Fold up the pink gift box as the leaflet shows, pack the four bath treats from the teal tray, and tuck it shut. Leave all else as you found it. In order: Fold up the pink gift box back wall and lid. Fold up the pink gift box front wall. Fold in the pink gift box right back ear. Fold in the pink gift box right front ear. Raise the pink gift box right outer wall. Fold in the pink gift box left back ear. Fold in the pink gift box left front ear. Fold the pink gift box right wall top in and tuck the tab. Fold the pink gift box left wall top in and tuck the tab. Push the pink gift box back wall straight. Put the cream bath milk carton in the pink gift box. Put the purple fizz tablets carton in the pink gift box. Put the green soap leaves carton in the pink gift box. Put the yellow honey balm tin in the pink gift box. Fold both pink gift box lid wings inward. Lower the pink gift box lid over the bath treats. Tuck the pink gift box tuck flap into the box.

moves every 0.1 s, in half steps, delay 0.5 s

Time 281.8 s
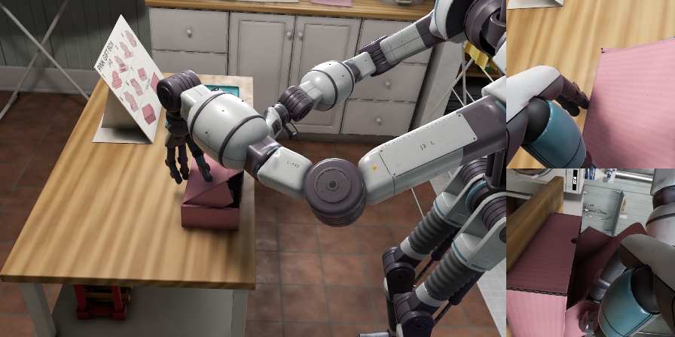C538 R496702541408537486505477403000t521540652i529556653m506560654e622678656 L473702510535585461556448436114t521509653i529374654m506375654e550655439

Rt500499500m500501500
hold
Rt501500500i500501500m500501500
Rt501500500m500501500 Li502502500
Rt501496500i500506500m500506500 Lt501499499
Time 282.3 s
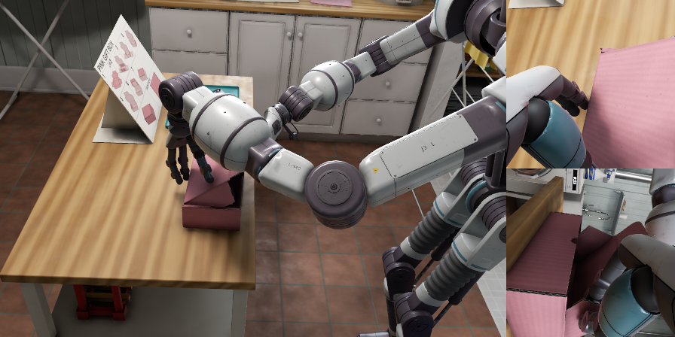C538 R496702541408537486505477403000t520539652i529556653m506561654e622678656 L473703510535585461556448436114t521509653i529375654m506375654e550655439

Rt502492500i500512501m500513500
Rt502488500i500519502m500513500
Rt501489501i501520502m500513500
Rt500490501i501518501m500514500 Li500500501
Rt500491500i501515500m500515500 Lt500499501
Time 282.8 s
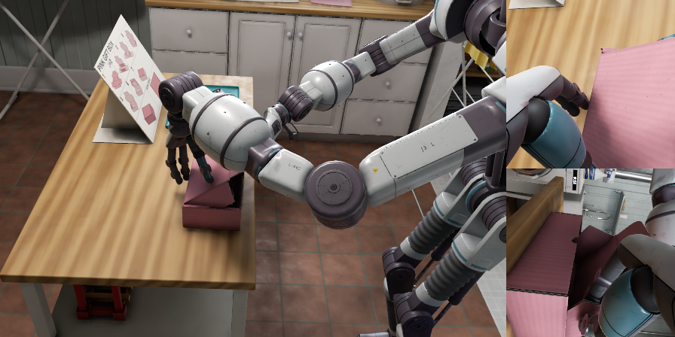C538 R496703541408537486505477403003t520537653i529558653m506563654e622678656 L473703510535585461556448436113t521509653i530376655m506375654e550655439

Rt500490500i500514500m500515500
Rt500489500i500513500m500513500 Li500501500
Rt500488500i500512500m500512500
Rt500488500i500511500m500511500 Li500499499
Rt500488500i500511500m500511500 Li499500499
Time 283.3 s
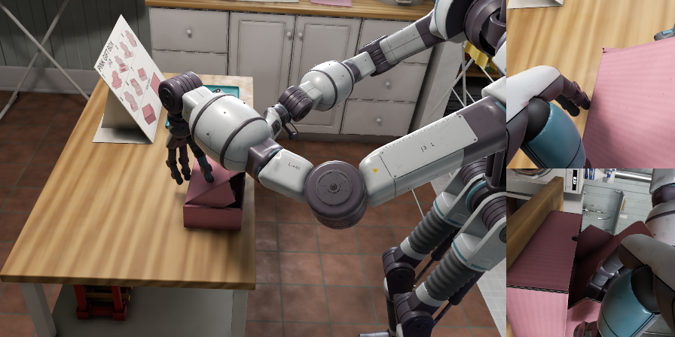C538 R495703541408537486505477403041t521522653i530584655m506583654e622678656 L473703510535585461556448436113t522509652i531375655m506375654e550655439

Rt500489500i500511500m500511500 Li499500499
Rt500489500i500511500m500511500
Rt500490500i500511500m500511500 Li500499500
Rt500490498i500510500m500511500
Ri500509500m500510500
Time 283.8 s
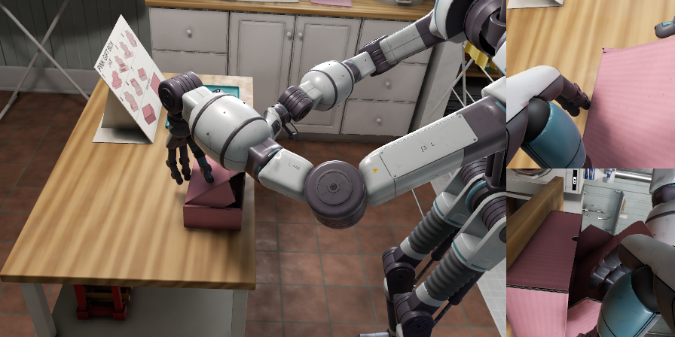C538 R495703541408537486505477403077t521506653i530603655m506603654e622678656 L473703510535585461556448436113t522508653i531376655m506375654e550655439

Rt500496499
hold
Rt500500501 Lt499500500
Rt500502501
Rt500503501
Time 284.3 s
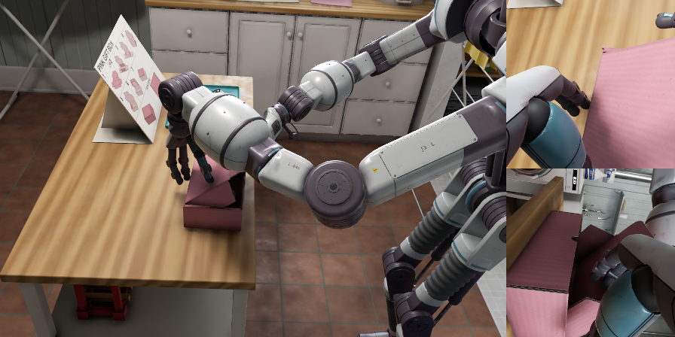C538 R496703541408537486505477403112t521489653i530621655m505621655e622678656 L473703510535585461556448436113t522508653i530375654m506375654e550655439

Rt500503501
R511492504502498499500t500503501 Lt501500500
R531476508505496496500
R547462515506496495500
R552458521508496493500
R540464542508496488500 Lt500499500
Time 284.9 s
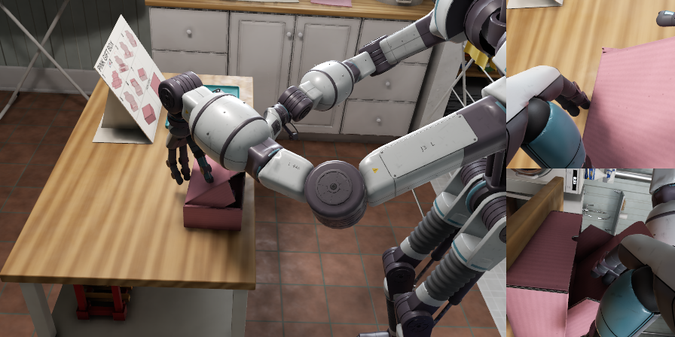C538 R496703541408537486505477403117t521488652i530625655m506625655e622677656 L473703510535585461556448436113t521508653i530375654m506375654e550655439

R516474571509498479500 Lt501498500
R501480589509500474500 Lt501497500
R499486591509502471500e488370556 Lt501497501
R506488574511502470500e496402538 Lt501496501
R516494549511500467500
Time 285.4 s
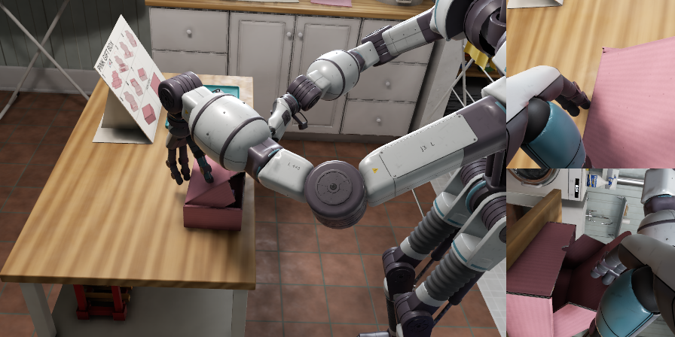C538 R506695545410542485507481402114t521491653i530625655m505625654e625664667 L474703510535585461556448436113t521509653i530375654m506375654e550655439

R523498530511500467500 Lt501497501
R526500517512500468500
R528502510512500468500 Lt502498501
R529502509511500467500
R522502507509500474500
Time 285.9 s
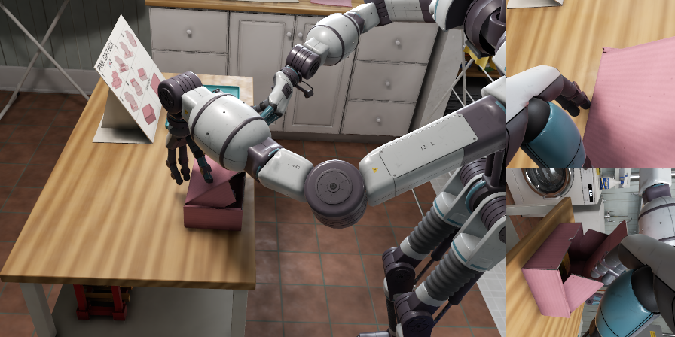C538 R509692566423563491503489401114t521491653i530625655m505625654e622635680 L473703510535585461556447436111t521506653i530375654m506375654e550655439

R510500502
hold
hold
hold
L505506493511500509500t502498500
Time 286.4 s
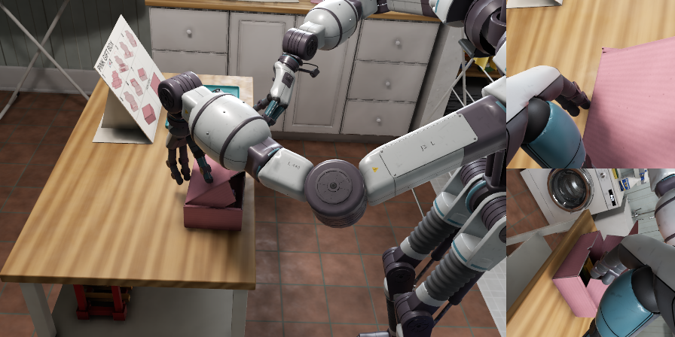C538 R517693571444583498501499400114t521491653i530625655m505625654e619631680 L473703510535585460556447436111t521506654i530375654m506375654e550655439

L508512488520500517500
L512516484524498522500e543540428
L512516487524496522500e546538431
L511518488524496522500
R498500501 L511520491524496522500
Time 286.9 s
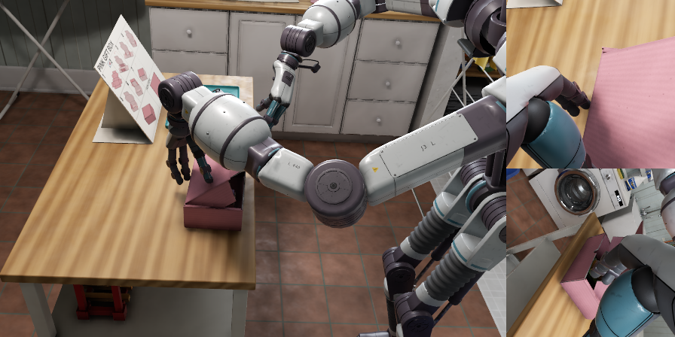C538 R518693571447585499501500400114t521491653i530625655m505625654e618631680 L473703511533587463557450434111t522506654i530375654m506375654e551656437

L508520491526498520500
R500500494500500497500 L508520491524500519500t498499500
R505502456499502487500 L505512493515500514500
R508506414500504476500 L502508496
R508508393499504469500
